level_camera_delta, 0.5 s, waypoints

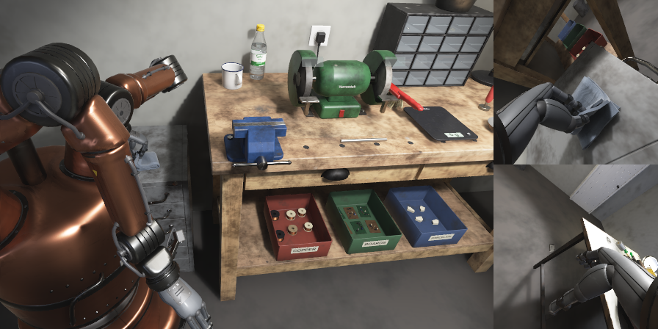R -77 685 328, 0 100 0, 80 0 -59, 81, tips 13 -10 103, 18 89 104, 3 90 105, -11 90 102. L -378 812 1022, -9 100 -2, -95 -9 -29, 1, tips 13 -26 104, 17 -40 105, 3 -38 105, -11 -38 102. Camera 1472, 4 63 78, 100 -6 0

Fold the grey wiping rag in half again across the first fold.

R500500500 L494507498500500500499t501496499i500497500m500495499r500493500
